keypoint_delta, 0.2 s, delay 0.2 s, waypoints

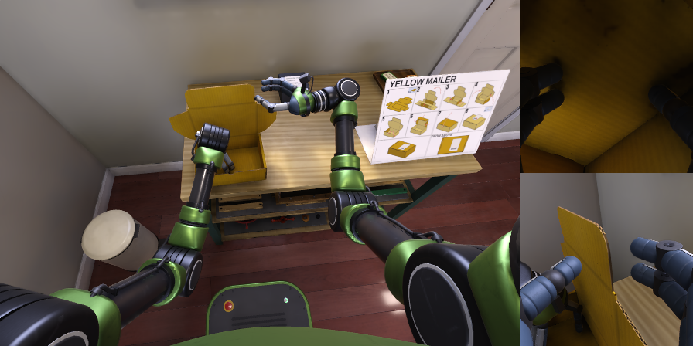R 10 482 567, -94 0 34, 34 2 94, 40, tips 0 -29 145, 12 27 146, -12 28 147. L -140 738 493, 14 99 8, -61 2 79, 69, tips 0 44 146, 12 -42 147, -12 -42 147. Base. Head -5 59. Camera 759, 0 86 51, 100 0 0

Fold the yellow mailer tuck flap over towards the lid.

R471501509506501514496500487t500507500i500492500m500491500 L499507500497502503506499491t500505501i500494500m500500500 B500500500
